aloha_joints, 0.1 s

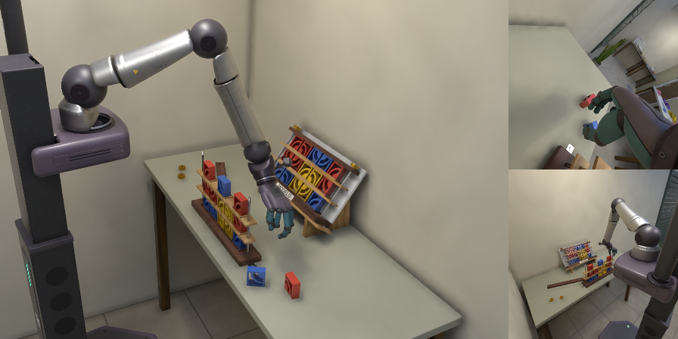R joints 30 68 2 88 96 -39 -50, 463 -347 134, -14 -6 -99, 6 -100 5, 35, tips 15 22 124, 24 72 125, 6 72 125, -10 41 66, -21 40 59. Torso joints 889. Base. Camera -317 -1326 960, 51 73 -45, 83 -56 4
[0.525, 1.185, 0.035, 1.544, 1.672, -0.679, -0.873, 0.36, 0.015, 0.022, 0.124, 0.024, 0.072, 0.125, 0.006, 0.072, 0.125, -0.010, 0.041, 0.066, -0.021, 0.040, 0.059, 0.889, 0.000, 0.000, 0.000]

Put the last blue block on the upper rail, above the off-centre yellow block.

[0.588, 1.213, 0.068, 1.482, 1.838, -0.790, -0.926, 0.36, 0.015, 0.022, 0.124, 0.024, 0.072, 0.125, 0.006, 0.072, 0.125, -0.010, 0.041, 0.066, -0.021, 0.040, 0.059, 0.889, 0.000, 0.000, 0.000]
